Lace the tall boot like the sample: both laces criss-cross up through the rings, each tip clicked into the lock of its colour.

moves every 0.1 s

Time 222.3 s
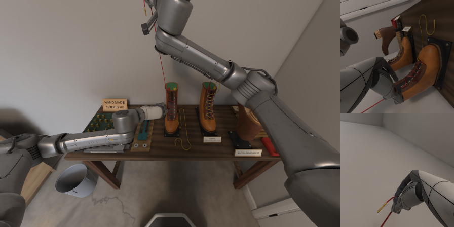C542 R474488397481522596457410512000t518542623i520558625m507548568r489547560e566548330 L480600372507531595400500508006t517465622i518433624m507453579r489457571e371586294 E500542

R502499498
hold
hold
hold
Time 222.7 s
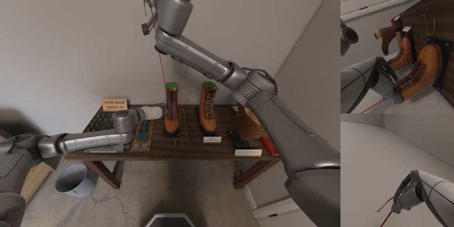C542 R474488397481522596457410512000t518542623i520558625m507548568r489547560e566548330 L480600372507531595400500508006t517465622i518433624m507453579r489457571e371586294 E500542

hold
R501498498
R501495498
R500493498
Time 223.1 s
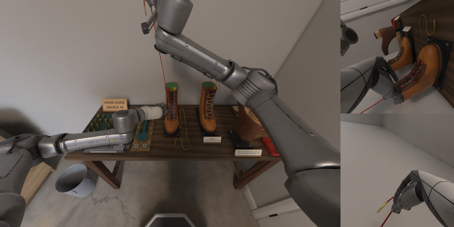C542 R474487397481522596457410512000t518542623i520558625m507548568r489547560e566547330 L480600372507531595400500508006t517465622i518433624m507453579r489457571e371586294 E500542

R500493498
R500493498
R501492498
R501492498
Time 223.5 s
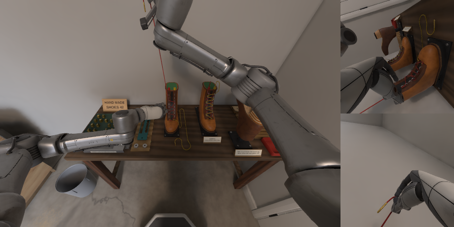C542 R473484397481522596457410512000t518542623i520558625m507548568r489547560e565545330 L480600372507531595400500508006t517465622i518433624m507453579r489457571e371586294 E500542

R501493498
R500494499
R500494499
R500493498
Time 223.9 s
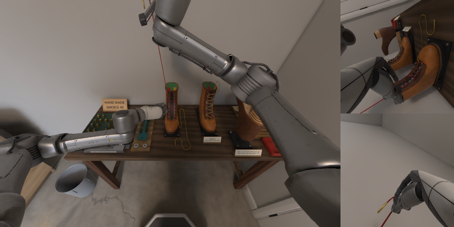C542 R473482397481522596457410512000t518542623i520558625m507548568r489547560e564543330 L480600372507531595400500508006t517465622i518433624m507453579r489457571e371586294 E500542

R501492497
R501492498
R501493498
R500493498
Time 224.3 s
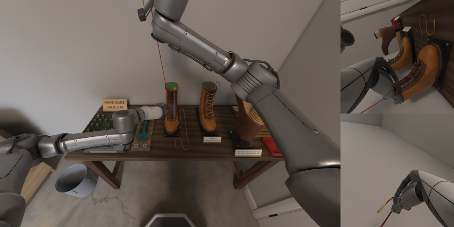C542 R472480397481522596457410512000t518542623i520558625m507548568r489547560e564541330 L480600372507531595400500508006t517465622i518433624m507453579r489457571e371586294 E500542

R500493498
R500492497
R501491497
R502500498
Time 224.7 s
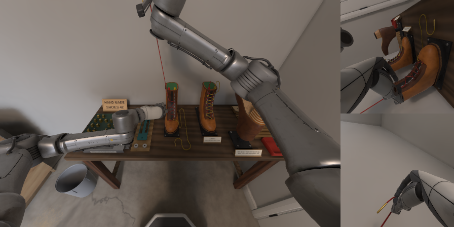C542 R472478397481522596457410512000t518541624i520557625m507548568r489547560e563540330 L480600372507531595400500508006t517465622i518433624m507453579r489457571e371586294 E500542

R502502497
hold
hold
hold
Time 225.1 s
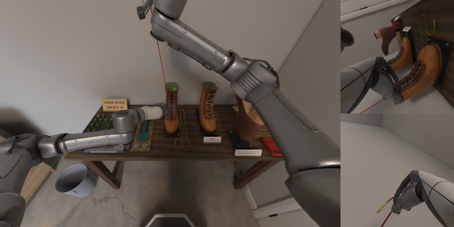C542 R472479396481522596457410512000t518541624i520557625m507548568r489547560e563541330 L480600372507531595400500508006t517465622i518433624m507453579r489457571e371586294 E500542

hold
hold
hold
R501506504498499499500
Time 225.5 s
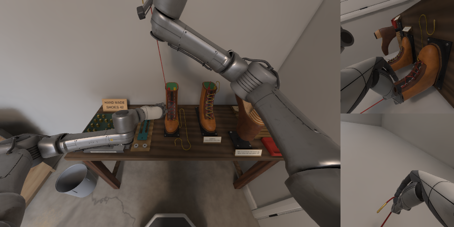C542 R472479397480522595457410512000t518542623i520557625m507548568r489547560e563541330 L480600372507531595400500508006t517465622i518433624m507453579r489457571e371586294 E500542

R501515511496497496500
R500528519492495492500
R499540524488493488500
R499549523485492486500e516488497
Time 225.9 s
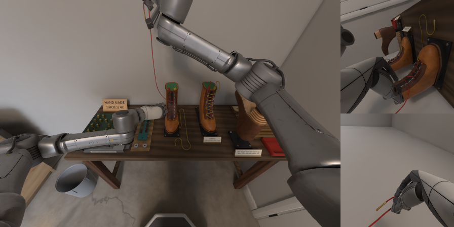C542 R471494406477538590444419520000t518542623i520557624m507548568r489547560e567541330 L480600372507531595400500508006t517465622i518433624m507453579r489457571e371586294 E500542

R499555518484491485500e518486496
R500561509484490485500e517487496
R501566501483490485500
R502570498483490485500
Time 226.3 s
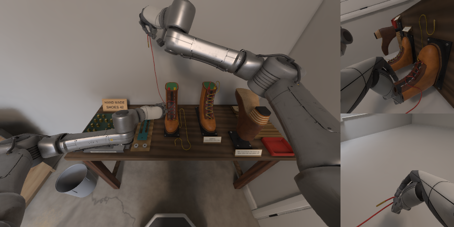C542 R470522409477562575425440527000t518542623i520557624m507548568r489547560e575536328 L480600372507531595400500508006t517465622i518433624m507453579r489457571e371586294 E500542

R501572497483490485500
R501572498484490486500
R501571499484490486500
R501571501485490487500e486493503
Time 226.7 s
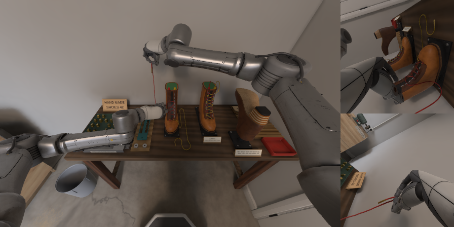C542 R471554408483582555411463526000t518542623i520557624m507548568r489547560e576534327 L480600372507531595400500508006t517465622i518433624m507453579r489457571e371586294 E500542

R501571503485490487500e481500503
R502570504485490488500 L501499500
R503567502486490489500 L501500502
R505554495488491491500 L501502506
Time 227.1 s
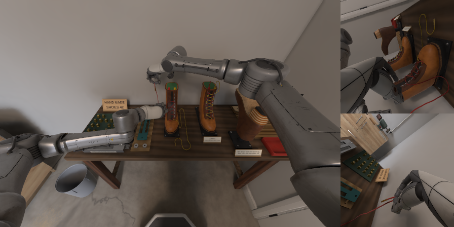C542 R472585409491593535403484518000t518542623i520557624m507548568r489547560e567538329 L480600373507531595400500508006t517465622i518433624m507453579r489457571e372586294 E500542

R509541488490491492500 L501503511
R513528483492492494500 L502504516
R515520479493493495500e504506500 L502506519
R515516478494494496500 L502506520
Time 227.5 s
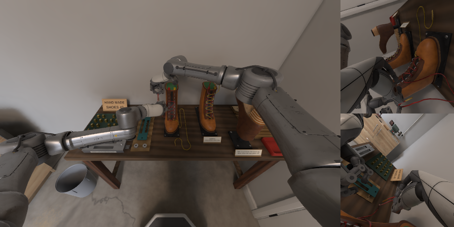C542 R477597402496597524400494508000t518542623i520557624m507548568r489547560e567544330 L480603380507531595400500508006t517465622i518433624m507453579r489457571e374587296 E500542

R513514479494495496500 L502505519
R510511482495496497500 L501504515
R506506487497497497500 L501502509
R503502492 L501500503
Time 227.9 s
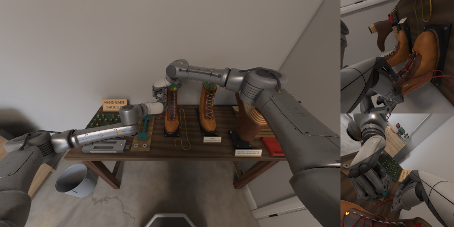C542 R480602395499598518400498502000t518542623i520557624m507548568r489547560e571545329 L480605386507531595400500508006t517465622i518433624m507453579r489457571e376588298 E500542

L501499500
R501499498
hold
hold
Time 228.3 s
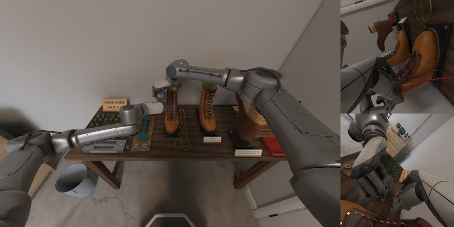C542 R481602395499598518400499503000t518542623i520557624m507548568r489547560e571545329 L480605386507531595400500508006t517465622i518433624m507453579r489457571e377588298 E500542

hold
hold
hold
L502502503504500502500
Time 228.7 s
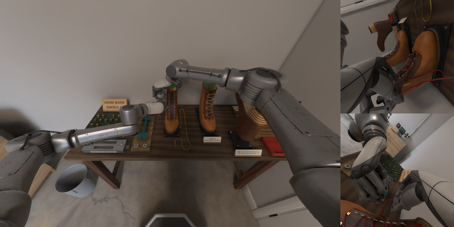C542 R481602395499598518400499503000t518542623i520557624m507548568r489547560e571545329 L480605387507530595400500508006t517465622i518433624m507453579r489457571e377588298 E500542

L503505508508500503500
L503506512508500503500
L503505512505500502500
L502502509503501501500
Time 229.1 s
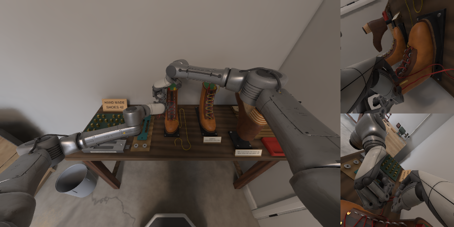C542 R481602395499598518400499503000t518542623i520557624m507548568r489547560e571545329 L481607392507522597400495508006t517465622i518433624m507453579r489457571e381594298 E500542

L501501506
hold
hold
Lt500498500i500502500
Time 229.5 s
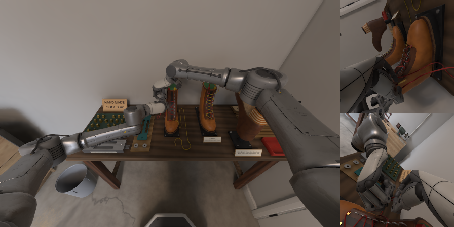C542 R481602395499598518400499503000t518542623i520557624m507548568r489547560e571545329 L481607393507521598400495508006t517465622i518433624m507453579r489457571e382595298 E500542

Lt501495500i501505500
hold
Lt501495500i501505500
Lt501495500i500505500
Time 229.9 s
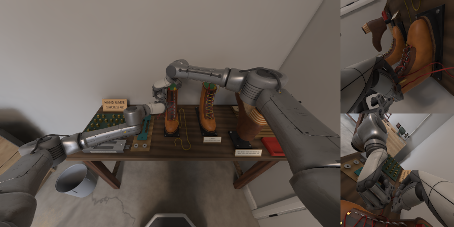C542 R481602395499598518400499503000t518542623i520557624m507548568r489547560e571545329 L481607393507521598400495508000t518460622i519437624m507453580r489457571e381595298 E500542

Lt501495500i500505500
Lt501495500i500505500
Lt500498499i500502499
Lt501495498i501506497m500500499r500500499
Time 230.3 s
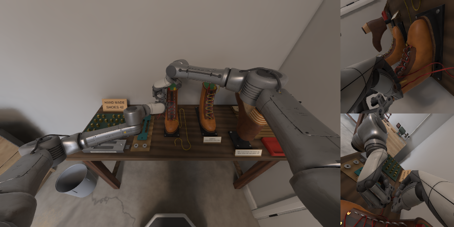C542 R481602395499598518400499503000t518542623i520557624m507548568r489547560e571545329 L481607393507521598400495508000t518457623i519440625m507453580r489457571e381595298 E500542

Lt501492497i502508496m500500496r500500497
Lt501492497
Lm500500497r500500497
Lt501493497m500500497r500500497
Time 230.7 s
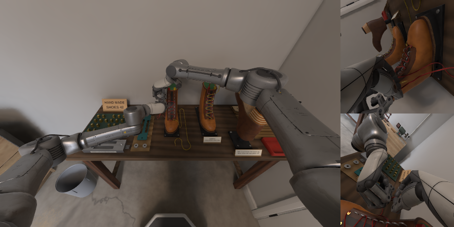C542 R481602395499598518400499503000t518542623i520557624m507548568r489547560e571545329 L481607393507521598400495508000t518457623i520441624m507453576r489457568e381595298 E500542

Lt501493497m500500497r500500497
Lt501493497m500500497r500500497
Lt501493498m500500498
Lt500497498i500504497m500500501r500499500
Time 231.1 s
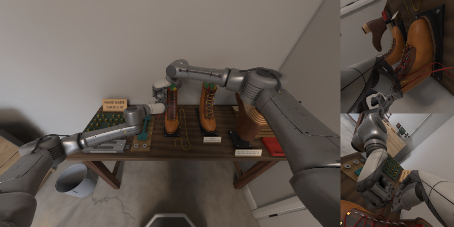C542 R481602395499598518400499503000t518542623i520557624m507548568r489547560e571545329 L481607393507521598400495508000t518456623i520441624m507453572r489457565e381595298 E500542

Lt499503499i499498499m500500505r500500504
Lt499508499i499493499m500500507r500500506
Lt499508500i499493500r500500506
hold
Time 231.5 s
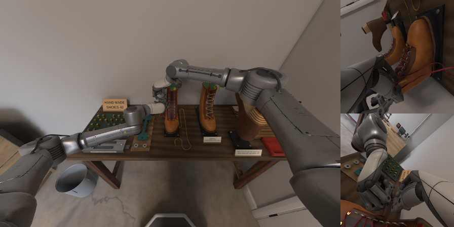C542 R481602395499598518400499503000t518542623i520557624m507548568r489547560e571545329 L481607393507521598400495508004t517464622i519434624m507453579r489456571e381595298 E500542

Lm500500502
L500497493
L500496487500499500500
L500495485
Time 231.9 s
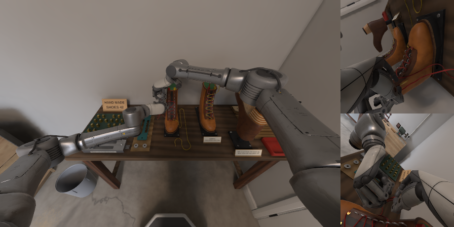C542 R481602395499598518400499503000t518542623i520557624m507548568r489547560e571545329 L481606390507521598400495508005t517465622i519433624m507453580r489456572e380594297 E500542

L500496486
L500497491
hold
L501499499
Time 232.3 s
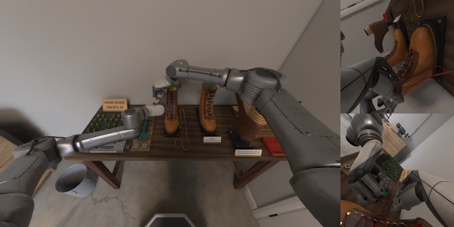C542 R481602395499598518400499503000t518542623i520557624m507548568r489547560e571545329 L481606387506521598400495508005t517465622i519433624m507453580r489456572e379594296 E500542

hold
L501499499500500499500
L501498503498500498500
L501497507497500498500
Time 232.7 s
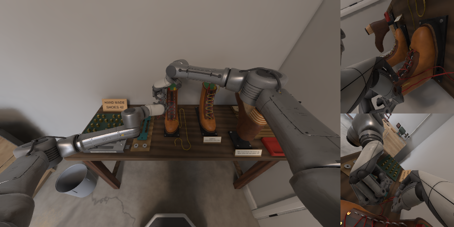C542 R481602395499598518400499503000t518542623i520557624m507548568r489547560e571545329 L481605388507523597400497508005t517465622i519433624m507453580r489456572e379594296 E500542

L501498510497500498500
L501500511
L502500509
L502500505499500500500
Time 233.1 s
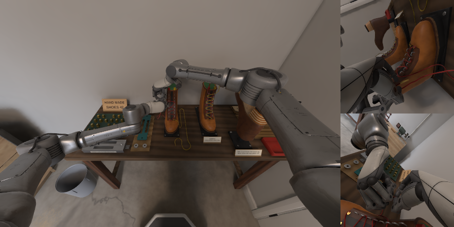C542 R481602395499598518400499503000t518542623i520557624m507548568r489547560e571545329 L481606392507525597400499508005t517465622i519433624m507453580r489456572e381593299 E500542

L501500501
hold
hold
Lt500499500i500502500
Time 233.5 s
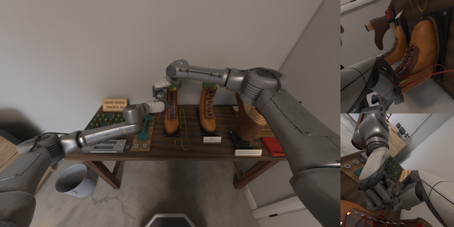C542 R481602395499598518400499503000t518542623i520557624m507548568r489547560e571545329 L481606393507526596400499508005t517465622i519433624m507453580r489456572e381593299 E500542

Lt501495500i501505500
hold
Lt501495500i501505500
Lt501495500i500505500
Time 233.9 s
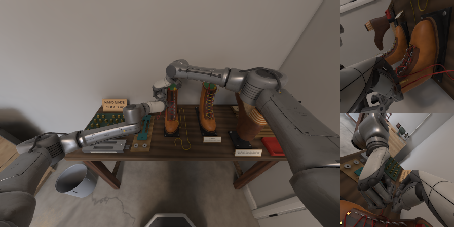C542 R481602395499598518400499503000t518542623i520557624m507548568r489547560e571545329 L481606393507526596400499508000t518460622i520439624m507453580r489456572e381593299 E500542

Lt501495500i500505500
Lt501495500i500505500
Lt501495500i501505499
Lt501494500i501506499
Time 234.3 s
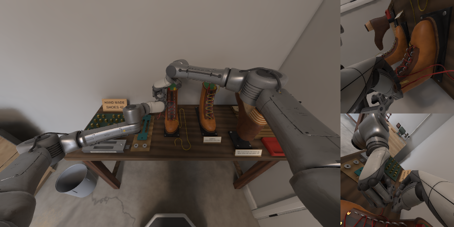C542 R481602395499598518400499503000t518542623i520557624m507548568r489547560e571545329 L481606393507526596400499508000t518457623i519442625m507453580r489456572e381593299 E500542

Lt501493499i501506498
Lt501495498i501505497m500500499r500500499
Lt501492496i501509495m500500497r500500497
Lt501494497i501507496m500500496
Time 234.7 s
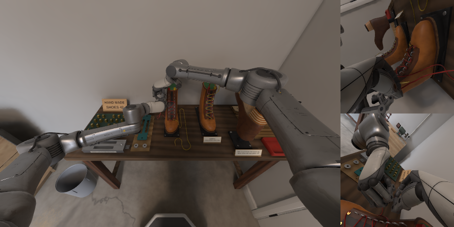C542 R481602395499598518400499503000t518542623i520557624m507548568r489547560e571545329 L481606393507526596400499508000t519455623i519443625m507453579r489456570e381592299 E500542

Lr500500497
Li501506497m500500497r500500497
Lm500500497
Lr500499498
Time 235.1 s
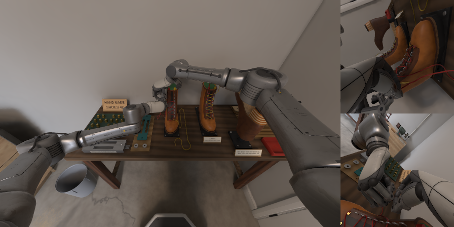C542 R481602395499598518400499503000t518542623i520557624m507548568r489547560e571545329 L481606393507526596400499508000t519455623i519443625m507453574r489456566e381592299 E500542

hold
L501500499
L501501499
hold
L501501498
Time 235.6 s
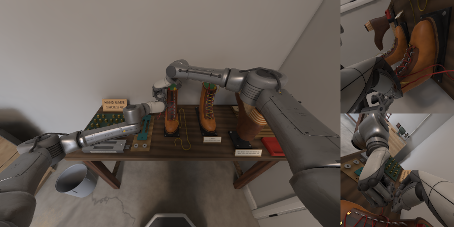C542 R481602395499598518400499503000t518542624i520557625m507548568r489547560e571545329 L481607393507526596400499508000t519456623i519443625m507453574r489455566e381593299 E500542

Lm500499499r500500499
Lt501493497i501507496
Li502508496m500499498r500500498
Lt501492497m500500498
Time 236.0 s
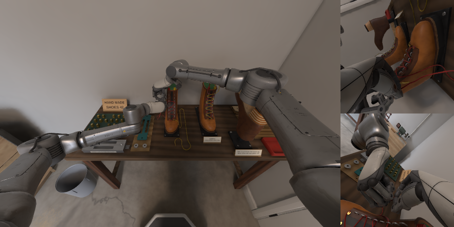C542 R481602395499598518400499503000t518542624i520557625m507548568r489547560e571545329 L481607393507526596400499508000t519456623i519443625m507452573r489455565e381593299 E500542

R501499498 Lt501492497m500500498r500499498
Lt501492497
Lt501492497
Lt501492497
Lt501492497
Lt501492497
R501499498 Lt501492497
hold
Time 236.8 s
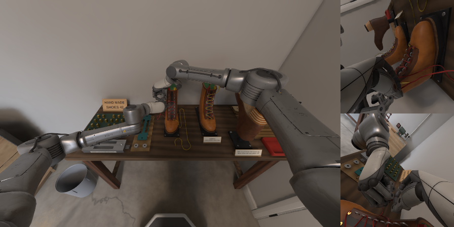C542 R481602395499598518400498503000t518542624i520557625m507548568r489547560e571545329 L481607393507526596400499508000t519455623i520443625m507452571r489454563e381593299 E500542

hold
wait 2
Rt501507497i500496497m500500502r500499502 Lt501494498i500506497
Rt500500498i499503498m500499506r500497506 Lm500500501r500501501
Rt499494499i498508499m499499510r500499507 Lr500501502
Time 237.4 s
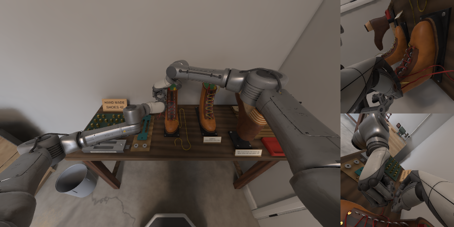C542 R481602395499598518400499503000t518542623i519558624m507548570r489546562e571545329 L481607393507526596400499508000t519455623i519443625m507452571r489454563e381593299 E500542

Rt499493499i499509500m499499507r500497508 Lm500500502
Rt499493500i499507501r500499506
Rt500497500i500503500m500500502 Lr500500501
Rm500500502
